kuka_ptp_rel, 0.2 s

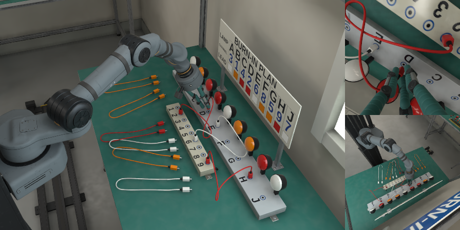R joints 25 -31 69 60 -41 41 -33, 786 -98 875, 35 -26 -90, -69 58 -43, 17. Torso joints 815. Base. Camera -146 -888 1945, 50 54 -68, 72 -69 -2

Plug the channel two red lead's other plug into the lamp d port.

PTP_REL {A1 -0.04, A2 0.02, A3 0.27, A4 -0.12, A5 -0.08, A6 -0.14, A7 0.19}
GRIP(7.9)
